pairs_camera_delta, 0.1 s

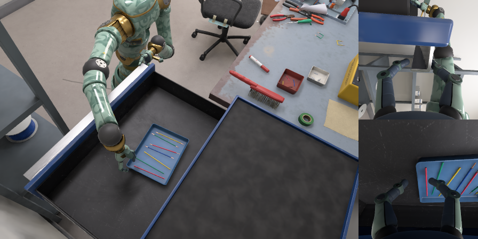R -169 156 839, 19 65 74, 44 -73 52, 30, tips 0 -21 96, 0 20 97. L -162 -215 1014, -38 77 -52, 7 -53 -84, 28, tips 0 21 96, 0 -18 96. Camera 848, 7 -53 -84

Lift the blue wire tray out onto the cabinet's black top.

R: position x=+0 y=+10 z=+12 rotation rx=+0.0 ry=+0.1 rz=+0.0 grip=-8 thumb thumb_x=+0 thumb_y=+3 thumb_z=+0 index index_x=+0 index_y=-5 index_z=+0 | L: position x=+4 y=-18 z=+13 rotation rx=-0.3 ry=+0.7 rz=+0.4 grip=+14 thumb thumb_x=+0 thumb_y=+6 thumb_z=+0 index index_x=+0 index_y=-8 index_z=+1
